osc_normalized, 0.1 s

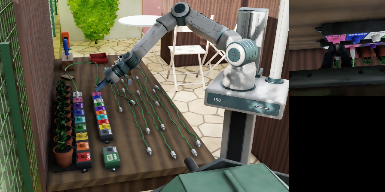R 267 -658 60, 49 -62 -61, 78 62 -1, 14. Base. Camera 1598 256 699, -83 -40 -39, -44 90 0

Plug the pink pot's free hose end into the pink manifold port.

[0.000, 0.001, -0.017, 0.000, 0.000, 0.000, 1.00, 0.000, 0.000, 0.000]
